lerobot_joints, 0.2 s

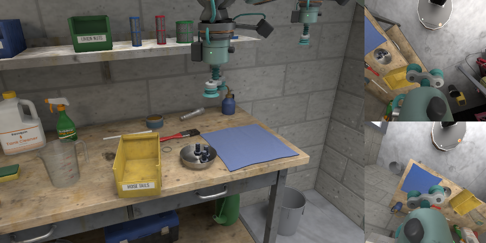R joints 168 -4 -68 93 -71 -76 2, 333 -486 1366, 0 0 -100, 0 100 0, 40. L joints 158 -11 50 75 56 -78 -5, 457 -34 1327, 0 0 -100, 0 100 0, 40. Torso joints 717. Camera 276 440 1493, 44 -80 -42, -88 -47 -3
{"right_j1.pos": 167.7, "right_j2.pos": -3.8, "right_j3.pos": -68.1, "right_j4.pos": 93.5, "right_j5.pos": -70.6, "right_j6.pos": -76.4, "right_j7.pos": 2.3, "right_grip.pos": 100, "left_j1.pos": 158.4, "left_j2.pos": -10.7, "left_j3.pos": 50.0, "left_j4.pos": 74.7, "left_j5.pos": 56.0, "left_j6.pos": -78.1, "left_j7.pos": -5.3, "left_grip.pos": 100, "t1.pos": 717.4}

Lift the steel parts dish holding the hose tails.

{"right_j1.pos": 163.0, "right_j2.pos": -5.4, "right_j3.pos": -66.3, "right_j4.pos": 94.9, "right_j5.pos": -69.3, "right_j6.pos": -71.0, "right_j7.pos": 0.8, "right_grip.pos": 100, "left_j1.pos": 158.3, "left_j2.pos": -10.7, "left_j3.pos": 49.9, "left_j4.pos": 74.6, "left_j5.pos": 56.0, "left_j6.pos": -78.1, "left_j7.pos": -5.3, "left_grip.pos": 100, "t1.pos": 717.3}
